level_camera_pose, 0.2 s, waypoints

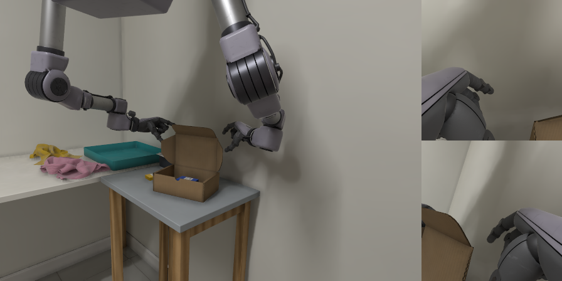R 72 182 967, -53 62 58, -3 -69 72, 43, tips 15 6 124, 24 86 126, 5 43 74, -11 40 66, -27 37 59. L -178 188 1108, 84 53 -12, -37 40 -84, 71, tips 15 12 123, 26 -104 125, 5 -44 74, -11 -40 66, -27 -38 60. Base. Camera 391, 1 19 98, 100 -4 0
R518546492447562558497431572043t500500500i500500500m500500500r500500500l500500500 L455547527584553488463540416071t500500500i500500500m500500500r500500500l500500500 B500500500

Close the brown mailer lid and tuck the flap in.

R507547490447561559496429570039t500503500i500499499m500500501 L462548518583555489460543419070t500499501l500500499
